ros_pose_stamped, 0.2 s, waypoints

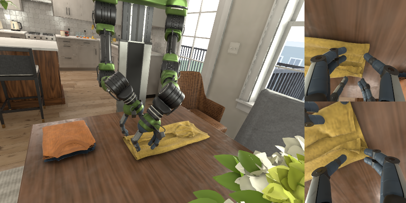R 569 -93 49, 12 3 -99, -4 -100 -4, 42, tips 0 -30 146, 12 29 147, -12 29 146. L 677 -60 51, -8 -2 -100, 25 -97 0, 41, tips 0 30 146, 12 -29 146, -12 -29 147. Base. Camera 1158 -210 465, -87 28 -39, 26 96 12
right_pose: {position: {x: 0.5689, y: -0.0929, z: 0.0493}, orientation: {x: -0.998, y: 0.023, z: -0.060, w: 0.019}}
right_gripper: {position: 0.0416}
right_thumb: {thumb_x: 0.0000, thumb_y: -0.0297, thumb_z: 0.1457}
right_index: {index_x: 0.0115, index_y: 0.0292, index_z: 0.1466}
right_middle: {middle_x: -0.0115, middle_y: 0.0288, middle_z: 0.1463}
left_pose: {position: {x: 0.6767, y: -0.0595, z: 0.0507}, orientation: {x: 0.991, y: 0.127, z: -0.041, w: 0.006}}
left_gripper: {position: 0.0413}
left_thumb: {thumb_x: 0.0000, thumb_y: 0.0296, thumb_z: 0.1456}
left_index: {index_x: 0.0115, index_y: -0.0288, index_z: 0.1463}
left_middle: {middle_x: -0.0115, middle_y: -0.0289, middle_z: 0.1470}
base: {forward: 0.0000, left: 0.0000, turn_left: 0.000}

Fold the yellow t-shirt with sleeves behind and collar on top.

right_pose: {position: {x: 0.5693, y: -0.0924, z: 0.0468}, orientation: {x: -0.997, y: 0.026, z: -0.063, w: 0.021}}
right_gripper: {position: 0.0418}
right_thumb: {thumb_x: 0.0000, thumb_y: -0.0298, thumb_z: 0.1457}
right_index: {index_x: 0.0115, index_y: 0.0291, index_z: 0.1471}
right_middle: {middle_x: -0.0115, middle_y: 0.0291, middle_z: 0.1472}
left_pose: {position: {x: 0.6761, y: -0.0593, z: 0.0480}, orientation: {x: 0.991, y: 0.127, z: -0.041, w: 0.006}}
left_gripper: {position: 0.0418}
left_thumb: {thumb_x: 0.0000, thumb_y: 0.0302, thumb_z: 0.1457}
left_index: {index_x: 0.0115, index_y: -0.0291, index_z: 0.1472}
left_middle: {middle_x: -0.0115, middle_y: -0.0292, middle_z: 0.1471}
